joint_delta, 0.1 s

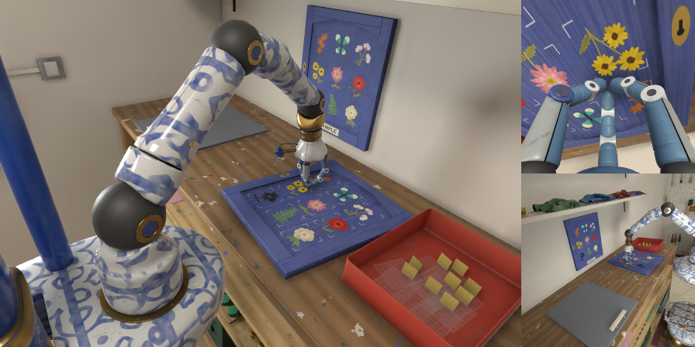R joints -16 43 -1 85 -5 47 -11, 602 121 40, 10 -5 -99, 87 49 6, 7, tips 0 -11 146, 10 6 146, -10 5 146. Torso joints 493. Base. Camera -29 -462 593, 51 68 -53, 81 -59 3

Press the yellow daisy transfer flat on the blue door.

R477511464486501498583500t500500500i500500501m499500501 B500500500
